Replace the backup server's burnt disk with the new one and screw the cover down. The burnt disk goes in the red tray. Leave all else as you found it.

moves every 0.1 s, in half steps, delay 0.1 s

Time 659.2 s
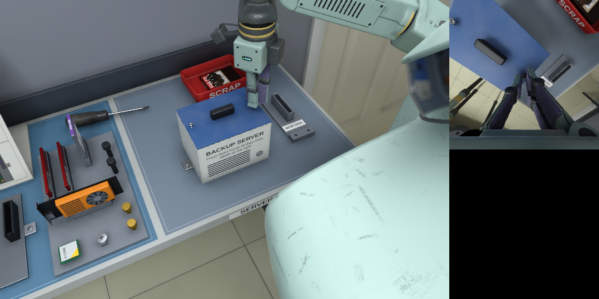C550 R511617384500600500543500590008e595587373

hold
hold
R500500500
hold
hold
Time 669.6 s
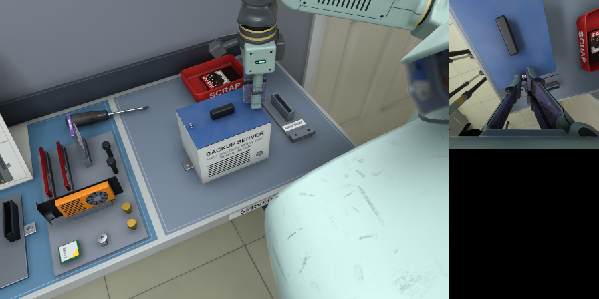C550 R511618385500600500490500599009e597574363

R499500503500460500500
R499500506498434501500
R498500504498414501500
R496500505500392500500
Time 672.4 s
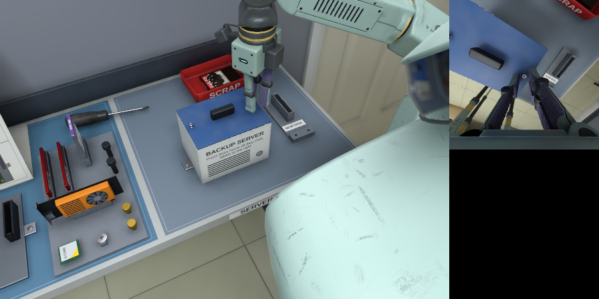C550 R511618384500600500541500591018e595591375

R501500502500468500500
hold
R500500500
R500502500500504500482
R499500498500520500500
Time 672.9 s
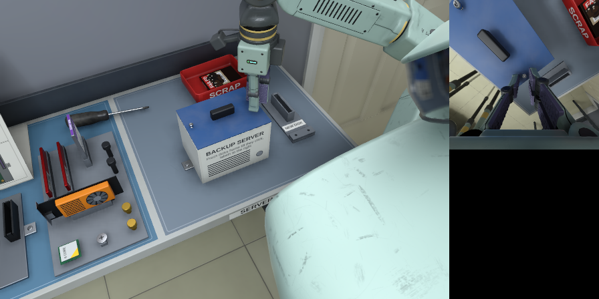C550 R511618384500600500527500596018e594593376

R499500498500540500500e509476485
R498500497500564500500
R497500495500586500500e512450468
R495500496500606500500e510436460
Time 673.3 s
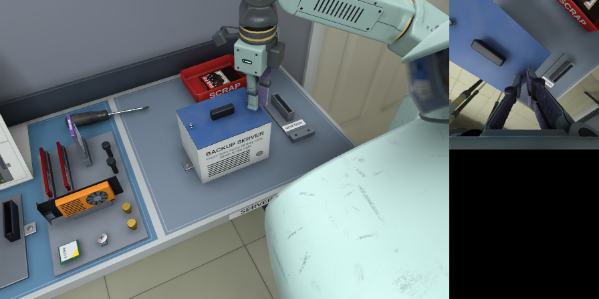C550 R511618384500600500564500576008e596586372

R493500497500618500500e507428452
R493500497500626500500e501452468
R492500498500626500500e496482491
R493500500500628500500e494500506
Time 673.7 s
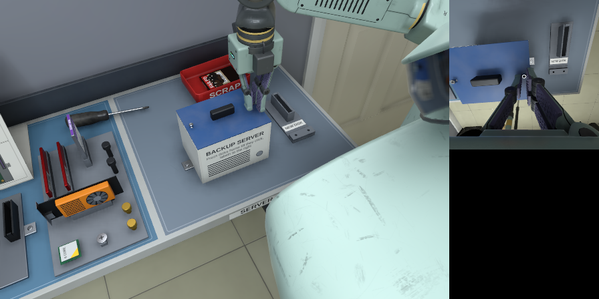C550 R510618383500600500599500512008e596577366

R492500503500628500500e494504509
R492500503500628500500e494502506
R493500504500630500500e495500503
R496500505500628500500e497510509
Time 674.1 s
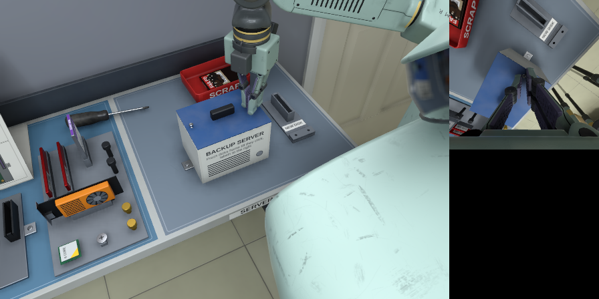C550 R509618384500600500571500430008e595577367

R497500507500626500500e498512511
R499500506500628500500e499502503
R500500507500630500500e500498500
R502500506500626500500e501504502
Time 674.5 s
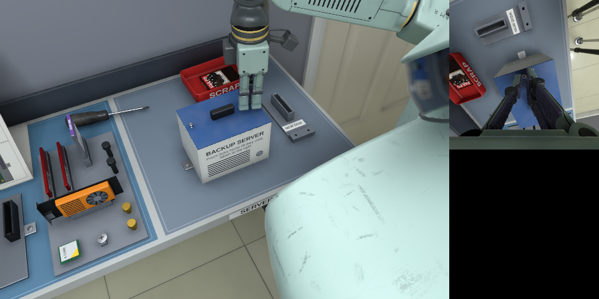C550 R508618385500600500490500401008e595578368

R503500505500628500500e502508503
R503500505500628500500e504498495
R505500504500628500500e504494492
R506500501500630500500e504494492
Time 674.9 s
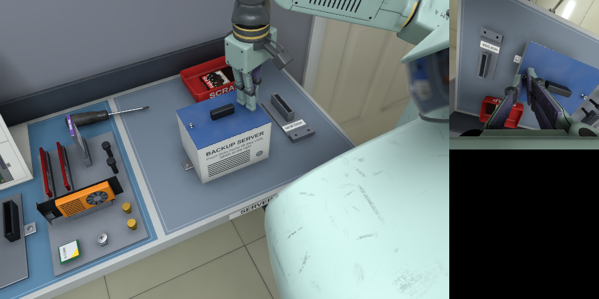C550 R509618386500600500416500446008e595578368

R506500501500630500500e505500497
R506500498500628500500e506494491
R506500498500626500500e505492489
R505500497500626500500e504498495
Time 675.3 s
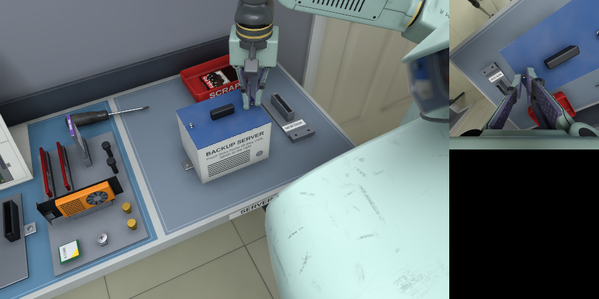C550 R510618386500600500406500533008e597577366

R504500495500626500500e504498495
R503500493500628500500e503482483
R503500493500622500500e503486486
R499500496500580500500e501498497
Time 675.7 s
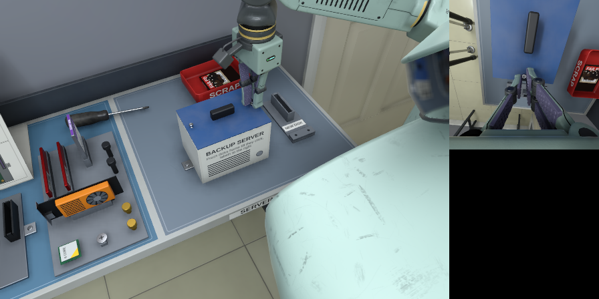C550 R511618385500600501466500594008e597575364

hold
hold
hold
R498498501500480500510
